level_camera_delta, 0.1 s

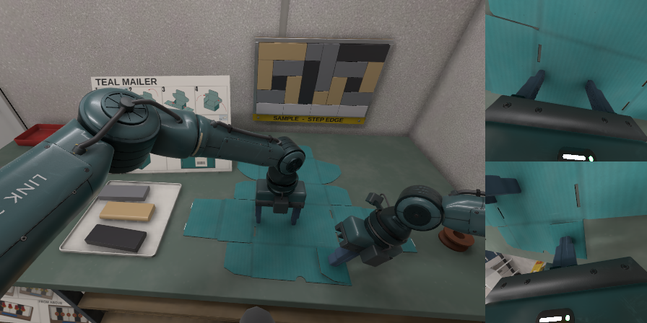R 203 488 259, -42 90 5, 90 43 -5, 0. L 87 494 373, 0 100 1, 100 0 -6, 79. Base. Camera 1379, 0 63 78, 100 0 0

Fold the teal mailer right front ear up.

R499504500499500500500 L500506499500500500501 B500500500
